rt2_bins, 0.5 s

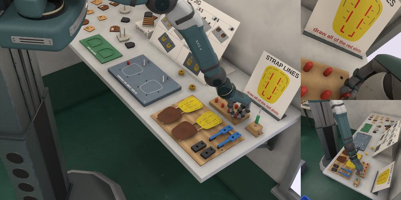R 692 126 855, 0 0 -100, 99 17 0, 4, tips 15 37 124, 24 55 126, 6 56 125. Base. Camera 444 -887 1823, -6 74 -67, 100 10 2

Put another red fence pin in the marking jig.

0 123 130 156 128 128 129 255 128 128 128 128 127 128 128 128 128 128 128 128
